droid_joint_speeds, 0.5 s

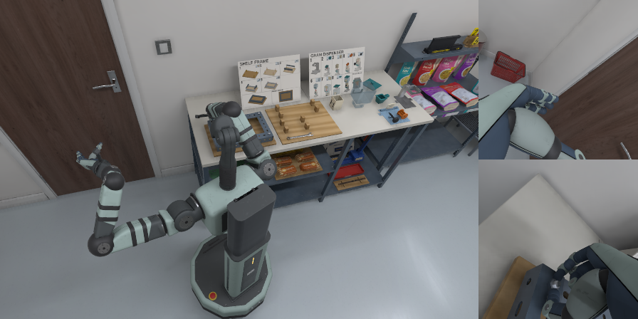R joints 139 -7 -5 93 13 -17 32, 598 -263 881, -1 1 -100, 81 -59 -2, 4, tips 11 26 91, 16 47 91, 6 38 53, -8 36 47. L joints 159 82 79 125 85 21 61, 461 397 1182, 93 -38 -4, -34 -88 34, 81, tips 13 10 103, 18 -89 104, 3 -89 105, -11 -90 102. Torso joints 599. Base. Camera -500 394 2081, 50 -40 -77, -59 -81 4

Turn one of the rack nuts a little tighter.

[-0.01, -0.01, 0.02, -0.01, 0.07, -0.04, 0.11, 1.00, 0.000, 0.000, 0.000, 0.000, 0.000, 0.000, 0.000, 0.000, 0.000, 0.000, 0.000, 0.000, 0.00, 0.00, 0.00, 0.00, 0.00, 0.00, 0.00, 0.00, 0.000, 0.000, 0.000, 0.000, 0.000, 0.000, 0.000, 0.000, 0.000, 0.000, 0.000, 0.000, 0.000, 0.000, 0.000, 0.000]
